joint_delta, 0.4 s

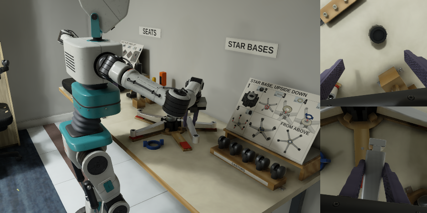R joints 53 65 -62 111 -98 69 -23, 449 -241 125, 17 34 -93, 90 -44 0, 36. L joints 25 101 -46 132 75 -64 18, 315 410 134, 15 5 -99, 37 92 10, 128. Torso joints 391. Base. Camera -334 -1238 692, 49 80 -35, 86 -51 1

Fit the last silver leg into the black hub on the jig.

R526348468465450540499464 L488630408475492630102500 T501
